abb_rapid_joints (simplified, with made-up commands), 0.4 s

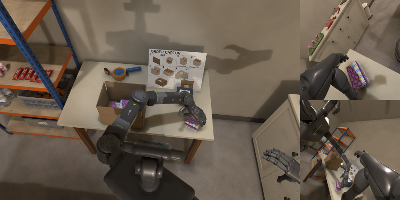R joints 44 73 -32 77 -23 95 99, 380 -362 1171, 0 71 -71, 0 71 71, 96, tips 15 -36 106, 21 130 107, 4 131 108, -12 131 105, -30 124 85. L joints 76 20 -97 58 -71 49 122, 561 57 882, 7 10 -99, -11 99 9, 96, tips 15 19 119, 21 -113 120, 4 -114 121, -12 -114 117, -28 -111 97. Torso joints 375. Base. Camera -130 -96 2047, 46 34 -82, 60 -80 0
T_ROB_R: MoveAbsJ [44.0,72.8,-32.0,77.0,-22.5,95.0,98.9], v10, fine, tool0;
T_ROB_R: g_MoveTo 96.0;
T_ROB_R: Set_thumb [15.4,-36.2,106.1];
T_ROB_R: Set_index [21.1,130.2,106.6];
T_ROB_R: Set_middle [3.8,130.8,108.1];
T_ROB_R: Set_ring [-12.4,130.7,104.7];
T_ROB_R: Set_little [-30.3,124.1,84.6];
T_ROB_L: MoveAbsJ [76.0,19.8,-97.2,58.4,-70.6,48.9,122.1], v10, fine, tool0;
T_ROB_L: g_MoveTo 96.0;
T_ROB_L: Set_thumb [14.8,19.3,119.0];
T_ROB_L: Set_index [20.7,-112.8,119.9];
T_ROB_L: Set_middle [3.6,-113.5,121.4];
T_ROB_L: Set_ring [-12.4,-114.5,117.1];
T_ROB_L: Set_little [-28.5,-111.5,96.9];
Set_torso [375.3];
Set_base [0.0,0.0,0.0];

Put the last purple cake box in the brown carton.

T_ROB_R: MoveAbsJ [43.9,72.9,-32.0,77.0,-22.4,95.0,98.9], v10, fine, tool0;
T_ROB_R: Set_thumb [15.6,-36.2,106.3];
T_ROB_R: Set_index [21.1,130.7,106.6];
T_ROB_R: Set_middle [4.1,130.8,108.7];
T_ROB_R: Set_little [-30.2,125.5,83.7];
T_ROB_L: MoveAbsJ [71.2,17.0,-96.5,51.9,-70.1,46.8,116.6], v150, fine, tool0;
T_ROB_L: Set_thumb [14.8,19.9,118.7];
T_ROB_L: Set_index [20.6,-113.3,119.5];
T_ROB_L: Set_middle [3.6,-114.1,121.1];
T_ROB_L: Set_ring [-12.4,-115.1,116.7];
T_ROB_L: Set_little [-28.4,-112.1,96.4];
Set_base [0.0,0.2,0.0];
